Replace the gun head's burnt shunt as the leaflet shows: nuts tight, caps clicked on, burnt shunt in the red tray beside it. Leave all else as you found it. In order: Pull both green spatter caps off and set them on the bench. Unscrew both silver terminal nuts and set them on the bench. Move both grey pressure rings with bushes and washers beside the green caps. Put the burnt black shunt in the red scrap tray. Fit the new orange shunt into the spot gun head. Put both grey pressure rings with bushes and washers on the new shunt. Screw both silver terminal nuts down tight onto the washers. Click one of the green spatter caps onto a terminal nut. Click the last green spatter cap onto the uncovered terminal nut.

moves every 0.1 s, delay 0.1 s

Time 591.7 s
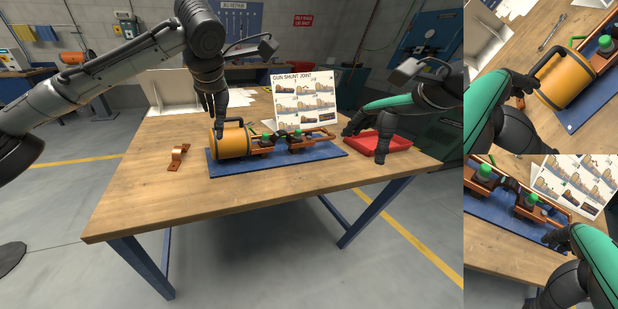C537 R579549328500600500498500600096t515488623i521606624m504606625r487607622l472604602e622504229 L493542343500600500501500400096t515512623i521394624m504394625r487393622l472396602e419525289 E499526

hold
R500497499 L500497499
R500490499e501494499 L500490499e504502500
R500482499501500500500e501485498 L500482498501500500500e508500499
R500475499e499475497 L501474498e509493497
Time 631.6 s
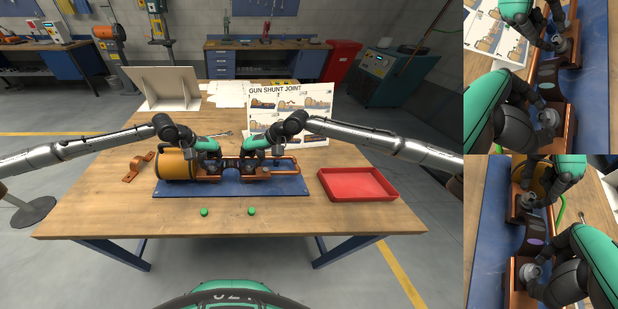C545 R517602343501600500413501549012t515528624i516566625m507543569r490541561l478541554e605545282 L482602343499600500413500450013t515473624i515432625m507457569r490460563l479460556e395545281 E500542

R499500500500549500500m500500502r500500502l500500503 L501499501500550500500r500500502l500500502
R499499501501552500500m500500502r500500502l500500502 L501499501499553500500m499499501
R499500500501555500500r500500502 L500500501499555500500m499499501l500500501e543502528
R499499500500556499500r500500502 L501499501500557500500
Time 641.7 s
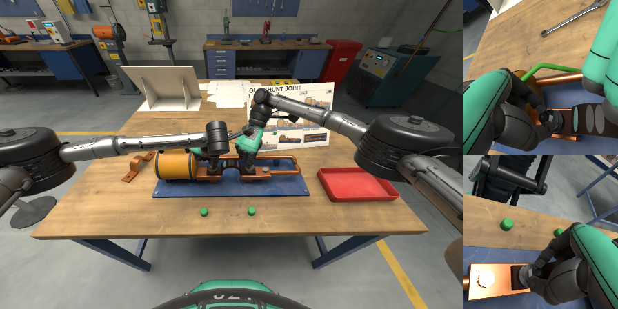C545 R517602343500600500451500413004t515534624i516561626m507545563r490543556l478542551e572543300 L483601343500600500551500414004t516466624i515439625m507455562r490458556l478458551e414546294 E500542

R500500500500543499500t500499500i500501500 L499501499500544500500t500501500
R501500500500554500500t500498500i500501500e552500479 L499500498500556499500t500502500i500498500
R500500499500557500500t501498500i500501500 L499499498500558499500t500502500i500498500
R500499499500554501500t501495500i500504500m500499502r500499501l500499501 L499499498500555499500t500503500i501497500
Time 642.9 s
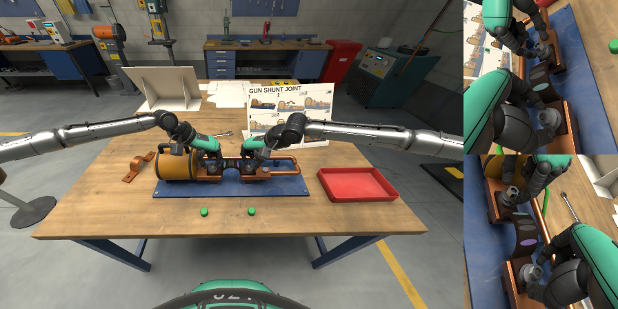C545 R517602342501600499429501570014t515526624i515567625m506543573r490541564l478539558e606536283 L482602343499600500402499478012t515472624i515434625m507456566r490459558l478459552e397539284 E500542

R499500500500550500500r500499501 L500500500500551500500m500500502r500500502l500500502
R500499501501553499500 L501499501500554500500t500501500i500499500m500501505l500501503
R499499501501556499500 L501499501500557500500r500500502l500501503e551501528
R500499501500557499500 L501499501500558501500m499500505r500500502l500500503
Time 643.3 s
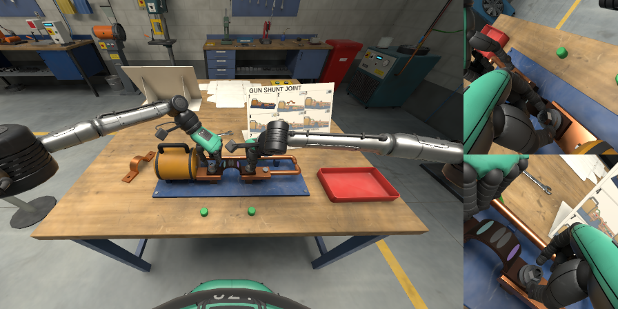C545 R517602343500600500491500600014t515526624i515567625m506543574r490540566l479539560e601539287 L482601343501600500412500547013t516473624i515434625m507456569r490459560l478460554e409543292 E500542

R500500500500556499500 L501499501500557501500m499500502r500500502l500500503
R500500499499540499500e466507516 L501500500500541501500m500500502r500500502
R499500498499519499500 L500499500500519501500t499500500m500500502r500500502
Lr500500502l501500501
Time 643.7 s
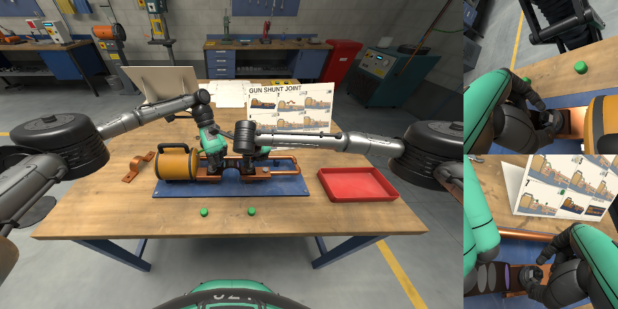C545 R517602343499600500552500585014t515526624i515567625m506543574r490540566l479539560e586543295 L483601343502600499459501591013t516473624i516433626m506457573r490459563l478460558e429543300 E500542

Lr500500502
L500499500500500501500r500500502
Ll500501501
L500500500
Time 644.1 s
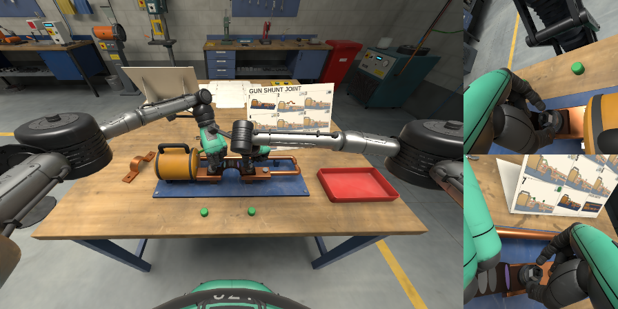C545 R517602343500600500553500585014t515526624i515567625m506543574r490540566l479539560e585543296 L483601343501600499460501592013t515473624i516433626m506457574r490459565l479460559e431542300 E500542

Rt500505500i500497500 Lt500496500i500505500
Ri500496500 Lt500495500
Rt500505500i500496500 Lt500495500i500505500
R501500500500499500500t500504500i500496500 Lt500496500i500506500
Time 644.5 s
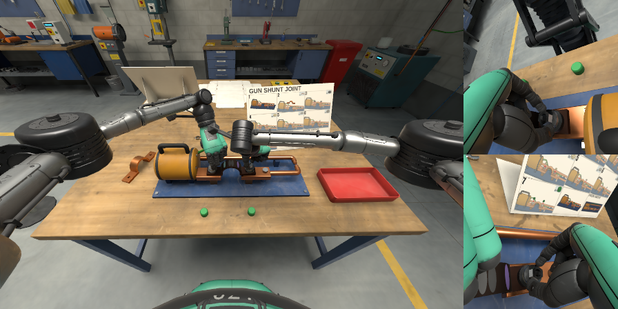C545 R517602343500600500553500585008t515531624i515565625m506543574r490540566l479539560e585543296 L483601343500600500460501592008t515470624i516437626m506457574r490459565l478461559e431542300 E500542

Rt500504500i500496500 L500500500500499500500t500496500i500501500
R501500500500498500500t499502500i500496500 L500500500500497500500t500496500
R500500500500494500500t500502499i500498499 L500500500500494500500t500498499i501506498
R500500500500488500500t500508497i501492497m500500499r500500499l500500499 L500500500500488500500t501492497i502513496m500500498r500500499l501500499
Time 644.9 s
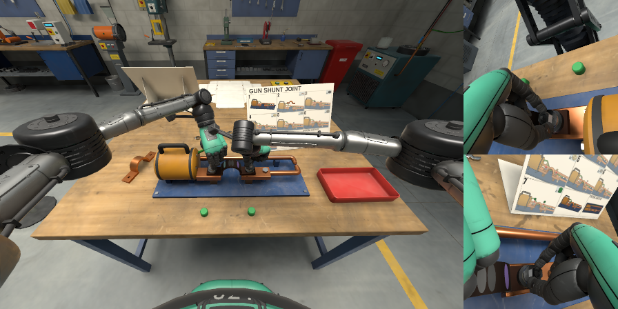C545 R517602343500600500551500586005t515532625i515562626m506543574r490540566l479539560e585543296 L483601343500600500458501591005t515467625i515437626m506456574r490459565l478461559e430542300 E500542

R500500500500477500500t501515495i502487495m500500497r500500497l500500497 L500500500500477500500t502486495i503519494m500500497r500500497l501500497
R500500500500460500500t501518494i503484494 L499500500500459500500t502484494i503519493m500500497e458501486
R500500500500445500500m500500497r500500497l501500497e541488477 L499500500501444500500m500500497r500500497l501500497
R501500499500439500500i502485495m500500497r500500497l501501497 L499500499501437500500m500500497r500500497l501499498
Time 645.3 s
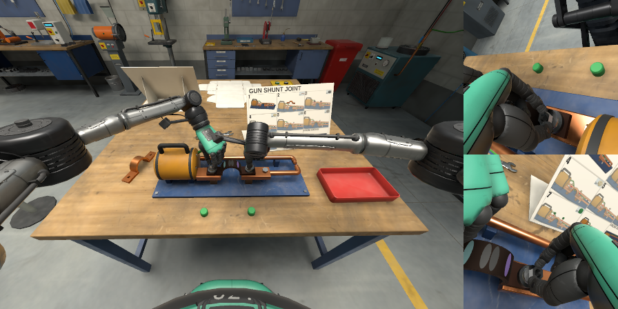C545 R517602343500600499512501599003t515533624i516560625m506543572r490540563l479539557e592541292 L483601343499600500425500566003t514466624i516440626m506456571r490459563l479461557e421543298 E500542

R501499500500440501500m500500497e531488477 L499500499500438499500m500500497l501499498e448493471
R501500500500447501500m500500497r500500497l500500498e521487484 L499500500500445498500t503484495m500500497r500500497l500500498
R501500500500454502500t501515495m500500497r500501497l500500498 L498500500500452498500
R501500501500458501500 L498500499500456499500t504484495m500500497r500499497l500500498
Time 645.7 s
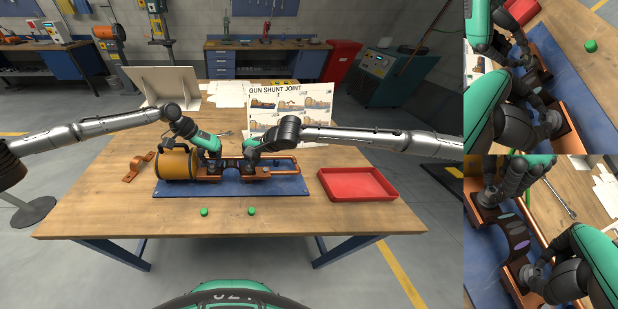C545 R517602342501600500439501579003t516534624i515561625m506544568r490540560l479540554e604536284 L483601343499600500400499492003t514466624i516440625m506456568r490459559l479460554e401540287 E500542

R501500501500459501500m500500497r500501498l500501498 L499500499500458499500
R500500501500459501500 L499500498500459500500m500500497l500499498
R500500501500459501500e489520507 L499501498500459500500r499499499
R500500501499459501500m500501498r499501499l500501499 L500501498500457501500
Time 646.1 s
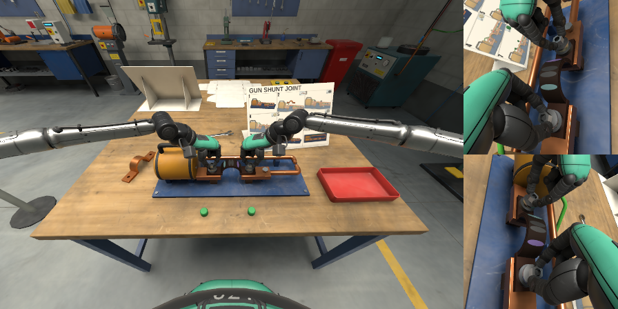C545 R517602342501600500406501533003t516534624i515561625m506544565r490541557l479541552e604537284 L483601343500600500421500438003t514465624i516439626m506456564r490459557l479460552e395535282 E500542

R500500501499458500500 L500501499500456501500t504486495m500499498r499499499l500499499
R500500501499454500500 L500501499500452501500
R500500500500446500500r500501499 L500501500500445501500
R500500500500440500500 L500501500500439501500e537510527
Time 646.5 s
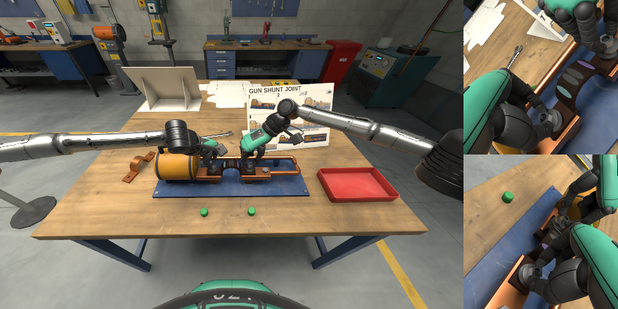C545 R517602343501600500404501473003t517534624i515561625m506545563r490542557l478542551e596544290 L483601344500600500474500403003t515465624i516439626m506455562r490458556l478459551e397536284 E500542

R500500500499438500500e440498526 L500501501500436501500
R500499500499449500500 L500500501500447502500
R500499500499471499500 L500500500500470502500
R500499500499490499500
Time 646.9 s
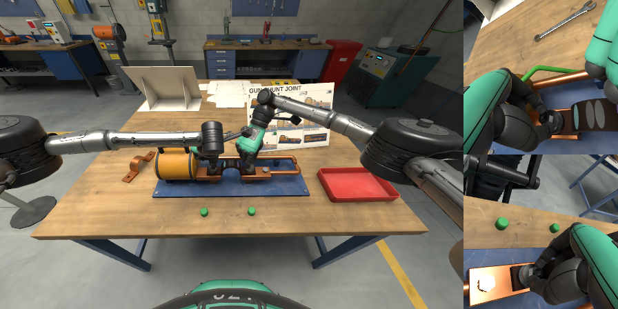C545 R517602343499600501448500414003t516534624i515561625m506545563r490542556l478542551e576544299 L483601343501600500549500413004t516467624i516440625m506455562r490458556l478458551e412540294 E500542

hold
Lt502483494i502517494
Rt499512496i502487495 Lt502486496i502513496
Rt500505499i501495499 Lt501495499i501505499
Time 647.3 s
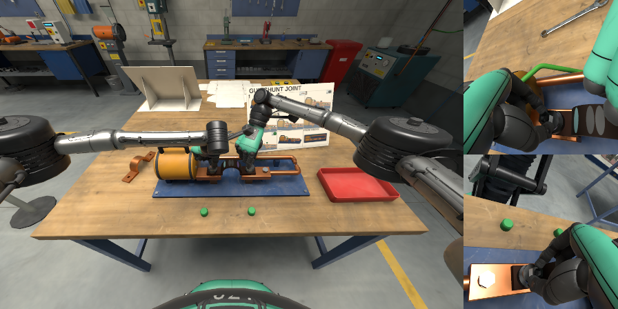C545 R517602343500600500451500413003t516535624i515561625m506545563r490542556l478542551e572544300 L483601343500600500552500414004t516467624i516440625m506455562r490458556l478458551e415541295 E500542

R500500500500504500500t500499500i500501500 L500500499500504500500t500501500i501500500
R499500500500522500500i500501500e523499493 L500501499500522500500t500501500i500499500
R500500500500543500500t501498500i500501500 L500501499500542500500t500502500i500499500
R501500500500556500500t500498500i500502500e555499478 L499500499500554499500t500503500i500499499e459490476
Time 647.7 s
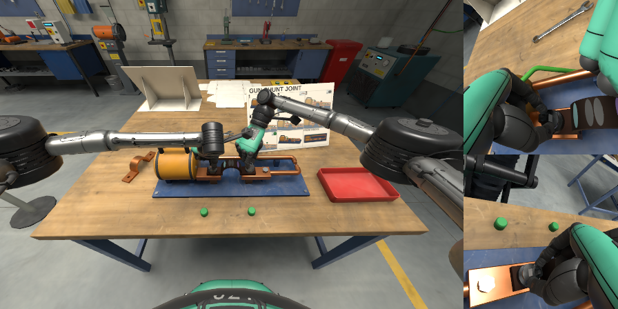C545 R517602343500600500436500423006t516533624i515563625m506545563r490542556l478542551e576544299 L483601343500600500534500406007t516468624i516438626m506455562r490458556l478458551e412540294 E500542

R501500499500559500500t500496500i500503500 L500499498500557499500t500504500i500497499
R500499499501557500500i500503500 L500498498500555498500
R500499499501554501500t500498500e539490476 L499499498500552498500i500498500e478488482
R499499499501549501500t500498500i499500500m500499505r500500503l500499501 L498499500500548498500i500499500
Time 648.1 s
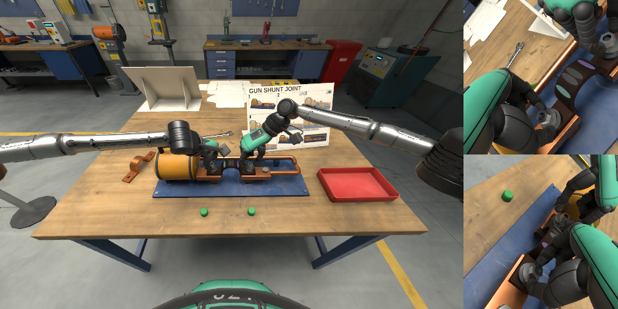C545 R517602343502600500400502492012t516529624i515567626m506545563r490542556l478542551e596543290 L483602343499600499460499408012t516472624i516435625m506455562r490458556l478458551e398537285 E500542

R500499499500545501500i500499500m500500506r500499504l501498505 L498498502501543498500i500501500
R499500499500542501500m500499504r500498507l500499504 L499498502501540499500
R499499499501541501500t499499500m500500506r500500504l500499503 L499499502501539499500
R499500499501541500500m500500505r500500503l500500502 L501499501500540499500e508517506
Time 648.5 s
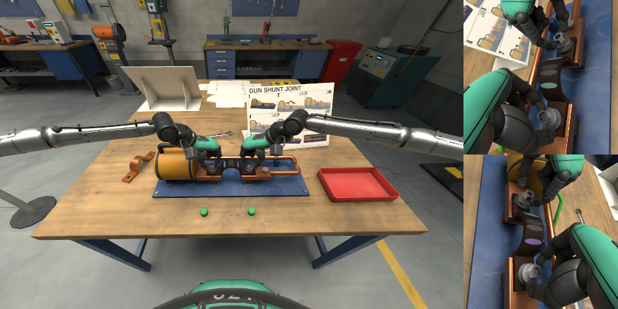C545 R517602343501600499414501552012t516528624i515567626m507544568r490541562l478540555e605538283 L482601343499600500415499447013t516473624i516434625m506455562r490458556l478458551e395534282 E500542

R499500499500542500500m500500505r500500502 L501499501500541499500t500499500i500502500e513525509
R499499500500547500500r500500502l501500502 L500499501500546500500i500501500m500500501
R499499500500553500500r500500502 L500500501500551500500t499500500i499499500m500501505r500502503l500501501
R499499501501557500500l500500502 L501499501500555500500m500501506r500502506l501502505
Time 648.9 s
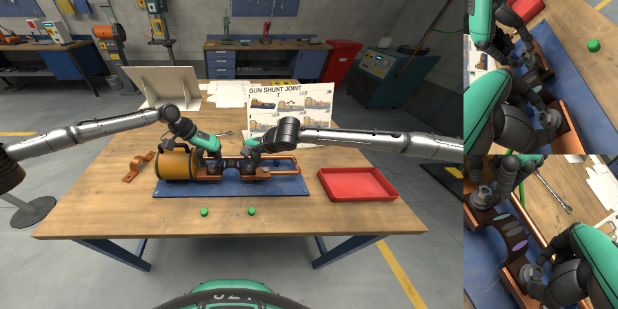C545 R517602342500600499460501592013t515527624i515566626m507543574r490541564l479540557e604537284 L482601343500600500400500505012t516472624i516435625m506455563r490458556l478459551e400541286 E500542

R499500500500558499500r500499501 L501500501500557500500m500500503e549503527
R500500500500559499500r500499501 L501500501500557501500m500500502r500500504l500500503
R500499500500558499500e452511524 L500499501500556501500t500501500m500500502r500499503l500500502e557491523
R500500498499541499500l501499501 L500499501500540501500r500500502
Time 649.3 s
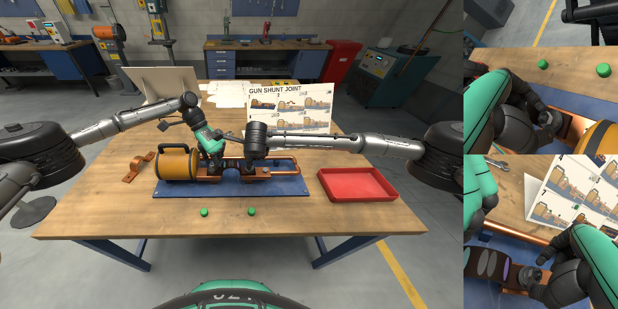C545 R517602343499600500538500592013t515527624i515566626m507543574r490540566l478540559e592542292 L483601343501600500433501574012t515472624i515434625m507456567r490459562l478460556e418544296 E500542

R499499499499519498500 Lm500500502r500500502l500500502
L499499500500504502500m500500502r500500502
R500500498500501499500 Lm500500502r500500502l500500502
R500500499 Lm500500502
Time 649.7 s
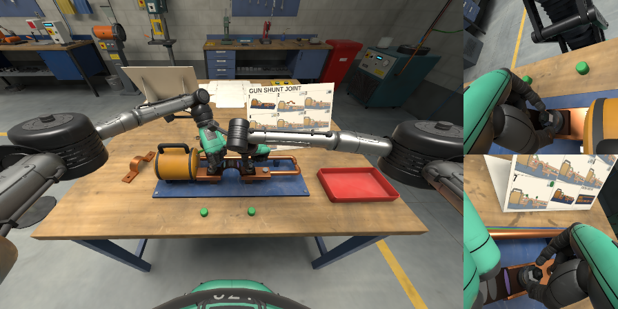C545 R517601343500600500561500579013t515527624i515566626m507543574r490540566l479539560e582544296 L483601343501600499454501589013t515473624i515434625m507456570r490459565l478460558e429542300 E500542

Lm500500502l501500501
Rt500504500i500495500 Lt500496500i500504500m500500504l501500501
R500500499499499500500 Li500505500
R500500499500498500500t500504500i500494500 L499500500501499500500t500496500
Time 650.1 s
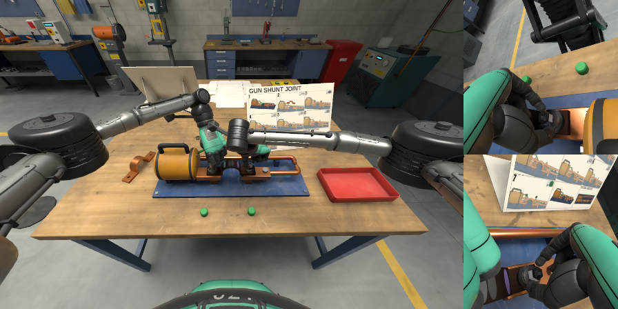C545 R517602343500600500562500579010t515529624i515564626m507543574r490540566l479539560e582544296 L483601343500600499454501589010t515471624i515435625m507457573r490459566l479460559e429542300 E500542

R500500499500497500500t500504500i500494500 L499500500501497500500t499496500i500503500
R500500499500494500500t500504500i500499499 L499500500500494500500t500497500i500500499
R500500499500488500500t500499500i500497499 L500500499500488500500t500496500i500500499
R500500500500477500500t500505498i501491497m500500499r500500499l500500499 L500500499500477500500t500496500
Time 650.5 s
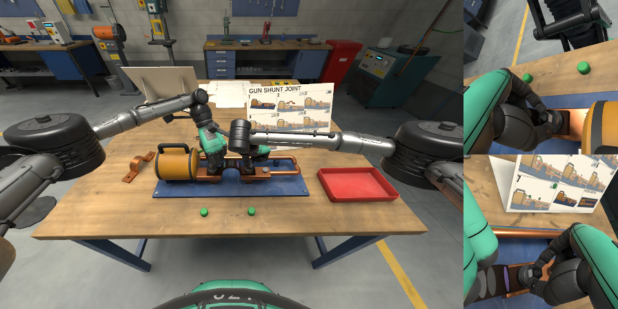C545 R517602343500600500556500583005t515533624i515562626m507543574r490540566l479539560e583544296 L483601343500600500449500586005t515467624i515437625m507456575r490459566l479460560e427542300 E500542

R500500500500459500500t501511496i503484495m500500497r500500497l500500498e533490485 L499500499500459500500t500499500i500501500e458500485
R500499500500444500500t501517494i503480493l501500497 L499500499500445499500t501493498i501508498m500500498r500500498l500500499
R500499499500437501500i503482494m500500497r500500497e544488473 L499500498500438499500t502487495i502515496m500500497r500500497l500500497
R500499499500439501500m500500497r500500497l501501497 L499500498500440499500t503485494i503517494m500500497
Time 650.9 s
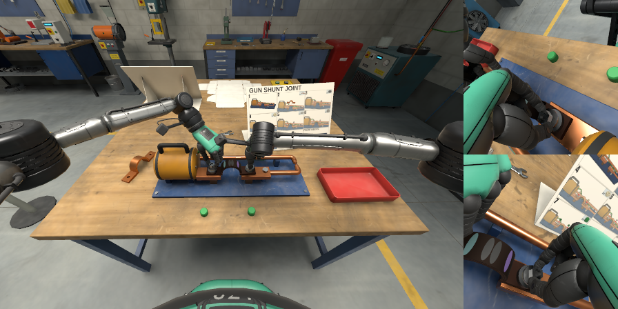C545 R517602343501600499499501600004t515533624i516559625m507544571r490540563l479539557e595540291 L483601343499600500409499542004t514466624i515437625m507456574r490459565l479460559e413542294 E500542

R500499499500445501500m500500497r500500497e523485482 L499499498500447499500t503485495i503517495m500500497r500500497l501499497e462486475
R501499499500452501500t502515495i503482493m500500497r500500497l500500498 L500499499501454499500m500500497r500500497
R501499499500456501500m500500497r500500497l500500498 L500499498501458499500m500500497l501499498
R501499500500459501500 L500500498500460499500t502485495m500500497r500500497l500500498
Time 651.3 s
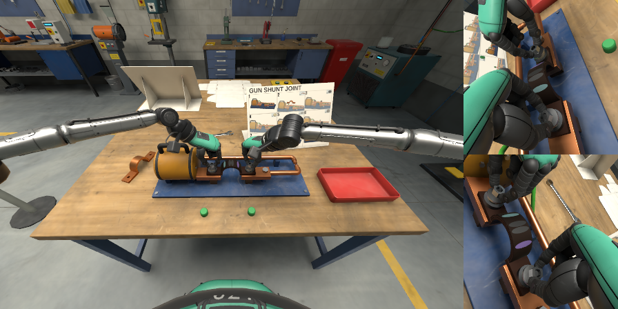C545 R517602342501600500432501573004t515533624i516560626m507544568r490540560l479539554e605535283 L482601343499600500404499472003t515465624i516438625m507456570r490459561l479460555e398538285 E500542

R501499500500460501500m500500497r500501498l500501498 L500500498500461499500
R501499500499459501500e491517506 L500500498500461500500m500500497r500499497l500500498
R501499500499456500500 L501500498500458501500
R501499500499454500500m500501498r499501498l500501499 L501501499500455501500m500500497r500499498l500499498
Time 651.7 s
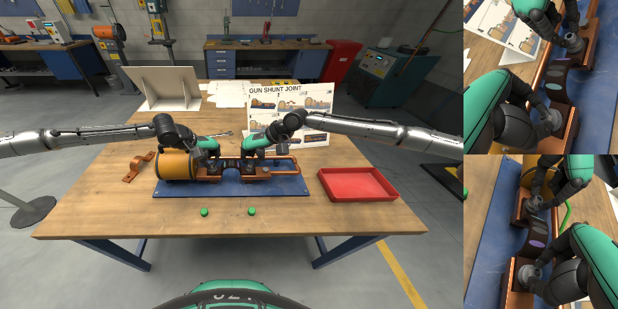C545 R517602343501600500403501525004t516533624i516559626m507544565r490541558l479540552e604538284 L482601343501600500433500426003t515464624i516437626m507456567r490459558l478459553e394534282 E500542

R501499500499449500500 L501501499500451501500
R501499500499443500500 L501500500500445501500i502517494m500499498r500499498
R501499500499438500500t500515495r500502499l500501499 L501500501500440502500
R501499500499436500500e438497527 L501500501500437502500e548510530
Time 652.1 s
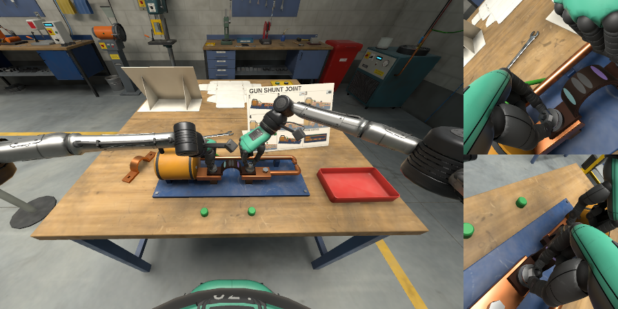C545 R517602343500600501412501453004t516533624i516560626m507545563r490541556l478541551e592544292 L483601343501600500498500400003t515465624i515438625m507455564r490458556l478459551e400537287 E500542

R501498500499448500500 L501500501500450502500
R501498500499472499500 L500500501500473502500
hold
hold
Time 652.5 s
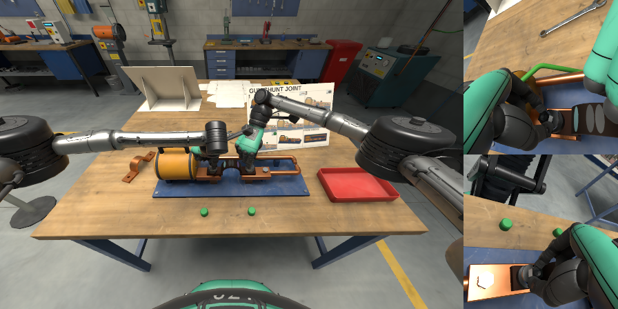C545 R517602343499600500451500413004t515533624i516560626m507545563r490543556l478542551e573544299 L483601343501600500551500414004t515466624i515439625m507455563r490458556l478459551e414541295 E500542

L500500500500500501500t502483494i502514495m500500499r500499500
Rt501511496i503486495 Lt502487496i502511497
R501499501500501500500t501504499i501495499 L500500500500501500500t501496499i501504499m499500500
R501499501500505500500t500499500i500501500 L500500500500505500500t500501500i500499500m500500501r500501500
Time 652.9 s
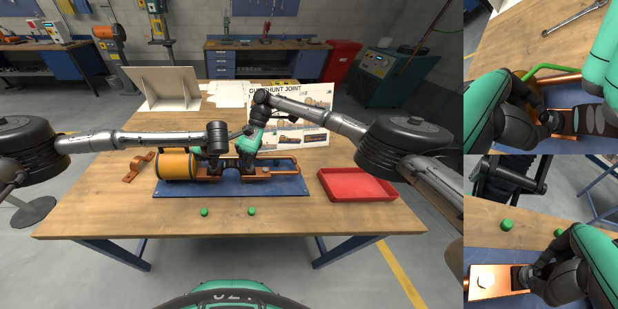C545 R517602343500600500451500413004t515533624i516560626m507545563r490543556l478542551e573543300 L483601343500600500552500414004t515466624i516439625m507455563r490457556l478459551e415541295 E500542

R501499501500524500500t500499500i499501500 L500500500500525500500t500501500
R501500500500544500500t500498500i499501499e545502485 L500501500500545500500t500502500i500498500e464491481
R501500499500556500500t500497500i499501499 L499500499500557499500t500502500i500498500
R500499499500558500500t500495500i500504499m500500502r500499501l500499501 L499499498500559499500t500504500i500496500
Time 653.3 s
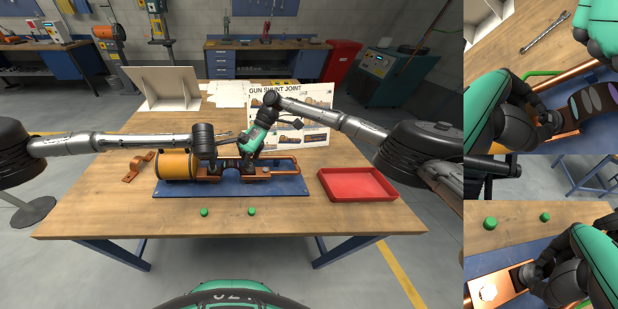C545 R517602343501600500421501438008t515531624i515564626m507545563r490543556l478542551e581544297 L483601343500600500513500401008t516469624i516437625m507455564r490458556l478459551e408539292 E500542

R500498500500554501500t500497500i500504499m500500504r500499502e544495475 L499499498500556499500e471488478
R500499500500549501500m500499504r500498506l501498505 L499499499500551499500t500502500
R500499499500544501500t500499500i500501500m499499507r500499504l501499503 L499499500500546498500e488487490
R499500499500542501500t500499501i500499501m499500504l501499506 L499499501500542498500t500501500i500501500m500501504r500500503l500501501
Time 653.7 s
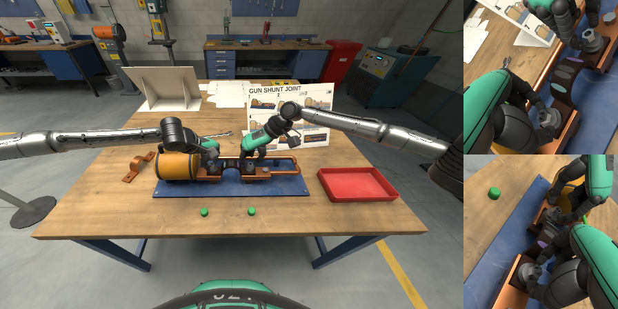C545 R517602343501600500400501506013t515528624i515568625m507544567r490541560l478540554e599542288 L482601343498600499442499419013t515472624i516433625m507455564r490458556l478459551e396535283 E500542

R499500499501540501500m500501504r500498503e515485489 L499498502501540498500m500501505r500500504
R499499499501539501500m500500502r500498504l500499504 L500498502500540499500m500501505l500501501
R499499499500540500500m500500502l500500502e505495496 L500499501500542499500r500500502l500500502
R499500499500543500500m500500502r500500502l500500501 L501500500500544499500e517514514
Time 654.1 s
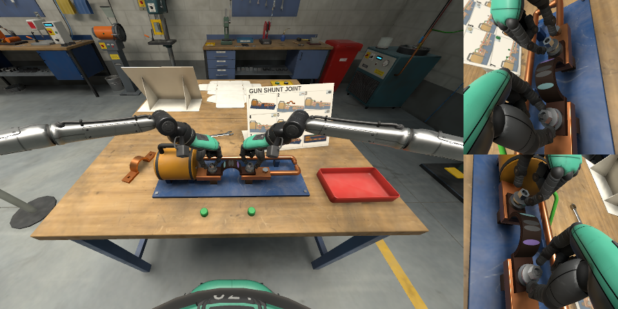C545 R517602343500600500418500558014t515527625i515567626m506544572r490539564l478539559e605537283 L482601343499600500407499463013t515473624i516433625m507456569r490458560l478460553e396534283 E500542

R499500500500547500500m500500502r500501501 L500500501500548499500r500501501
R499499500500551500500r500501501 L501499501500553500500r500501501l501500502
R500500501500555500500r500501501 L501500501500558500500m499500502r500500502e545509527
R500500501501558499500 L501499501500560500500i500499500r500500502l500500502
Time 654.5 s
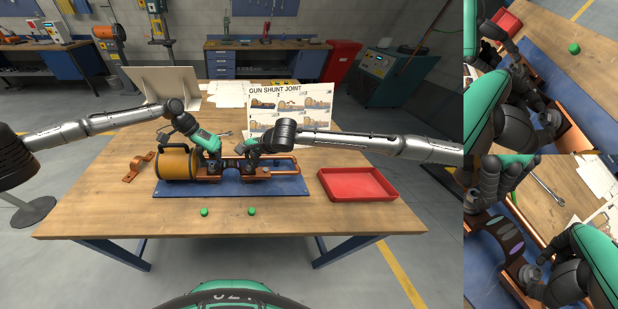C545 R517602342500600499471501596014t515527625i515567626m506544574r490540565l478539559e604539285 L483601343500600500405500531012t515473624i516434625m507457569r490459561l478460555e405540290 E500542

R500499501500559499500e458509526 L501499501500560501500m499500502l500500502
R499499500500559499500 L501499501500560501500m500500502r500500502
R499499499500545499500 L500499501500546501500i499500500m500500502l500500502
R500500497499523498500 L500500500500524502500m500500502r500500502
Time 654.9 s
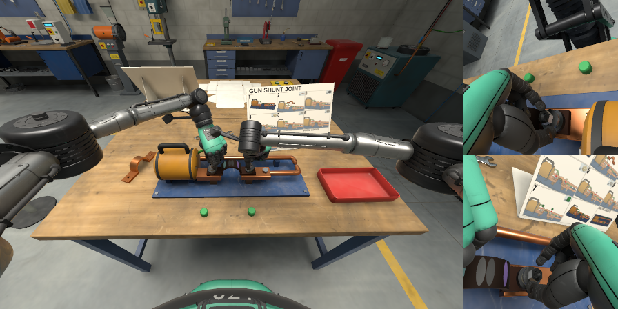C545 R517601343498600501549500587013t515527625i515567626m506544574r490540566l478539559e589543293 L483601343502600499458501591013t515473624i516433625m506457572r490459564l478460557e427541300 E500542

Lm500500502
Lr500501502l501501502
hold
R500501500t500504500i500495500 Lt499496500i500503500
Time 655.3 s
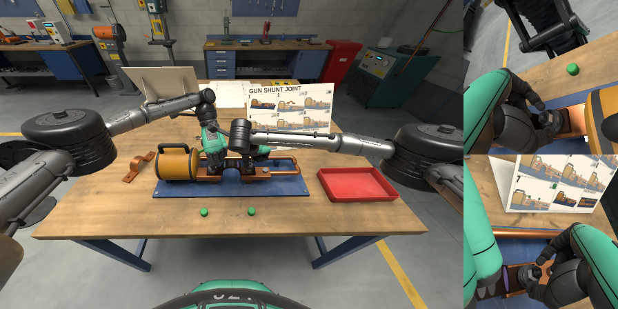C545 R517601343500600500558500581013t515527625i515567626m506544574r490540566l478539559e584545296 L483601343500600500469500595013t515473624i515433625m506457574r490460566l479460559e433541301 E500542

R500501500500499500500t500506500i500493500 L500499500500499500500t500495500i501505500
Rt500506500i500493500 L499499499t500495500i501505500
R500500499500498500500t500505500i501492500 L499499499500498500500t500495500i500505500
R500499499500495500500t500501499i500496499 L500500499500495500500t500496500i500503500
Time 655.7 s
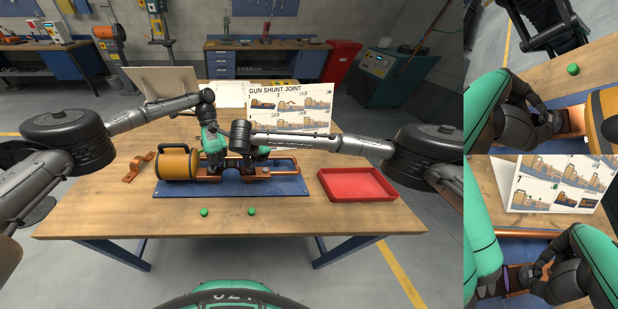C545 R517602343500600500557500582006t515532625i515562626m506544574r490540566l478539559e584545296 L483601343500600500468500595006t515468624i516437626m506457574r490460566l479461560e433541301 E500542

R500500499500489500500t501507497i502490496m500500499r500500499l501500499e509494497 L500500500500489500500t500496500i499500500e489497498
R499500500500480500500t501514495i503484493m500500497r500500497l501500497 L500500500500480500500t501496498i501506498r500500499l500500499
R499499500500465500500t501518494i503481492 L499500499500464500500t501490496i502512496m500500497r500500497l500500498
R499499499500452500500m500500497r500500497 L499500498500450499500t502484494i503519493l500500497e449501483
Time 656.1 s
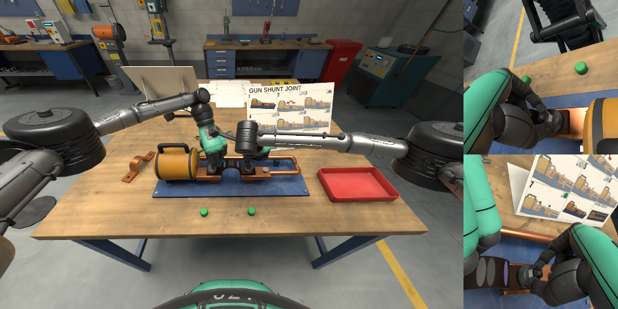C545 R517602343500600500539500592004t515533624i516560625m506544572r490540564l479539558e587543294 L483601343499600500449500586004t515466624i515437626m506457574r490460566l479461559e429540300 E500542

R500499499500445501500i503483494m500500497r500500497l500500498 L498499499501442499500m500500497r500500497
R500499499500444501500m500500497l500500498e535489476 L499499499501441499500m500500497r500500497l501500497
R500499499500447501500i503482494m500500497r500500497l501501498 L499500499500444499500i503517494m500500497
R500500499500450501500t502516495m500500497r500500497l501501498e517486488 L499500499500447499500m500500497r500500497l501499498e463487475
